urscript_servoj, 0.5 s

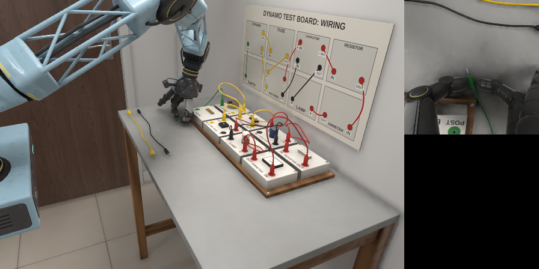R joints 1 60 48 83 148 -65 140, 674 372 5, -27 6 -96, -1 100 7, 18, tips 0 -22 157, 30 125 157, 0 20 160, -30 122 160. Torso joints 479. Camera 241 -652 503, 42 79 -46, 89 -46 0
servoj([0.0218, 1.0447, 0.8423, 1.4567, 2.5785, -1.1382, 2.4359])
rq_move(225)
set_thumb([0.000, -0.022, 0.157])
set_index([0.030, 0.125, 0.157])
set_middle([0.000, 0.020, 0.160])
set_ring([-0.030, 0.122, 0.160])
set_torso([0.479])

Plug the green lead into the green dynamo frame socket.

servoj([0.0240, 1.0412, 0.8443, 1.4579, 2.5811, -1.1395, 2.4351])
rq_move(239)
set_thumb([0.000, -0.018, 0.158])
set_index([0.030, 0.124, 0.158])
set_middle([0.000, 0.015, 0.160])
set_ring([-0.030, 0.125, 0.157])
